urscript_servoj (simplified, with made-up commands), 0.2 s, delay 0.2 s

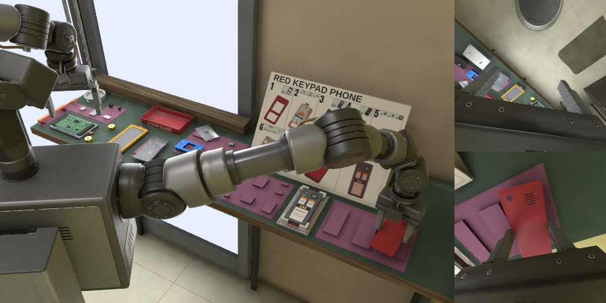R joints 9 111 -66 68 -42 38 -66, 155 -845 51, 0 -1 -100, -68 -73 0, 65. L joints 155 -2 -118 104 -39 56 -154, 386 -15 331, 0 0 -100, 0 100 0, 110. Torso joints 803. Base. Camera -608 -363 941, 79 -4 -61, -6 -100 -1
right: servoj([0.1598, 1.9414, -1.1437, 1.1888, -0.7283, 0.6636, -1.1462])
right: rq_move(105)
left: servoj([2.7025, -0.0431, -2.0632, 1.8078, -0.6802, 0.9689, -2.6878])
left: rq_move(0)
set_torso([0.803])
set_base([0.000, 0.000, 0.0000])

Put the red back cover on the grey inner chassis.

right: servoj([0.1939, 2.0076, -0.9876, 1.5500, -0.7997, 0.4453, -0.9839])
right: rq_move(107)
set_base([0.000, 0.000, 0.0004])
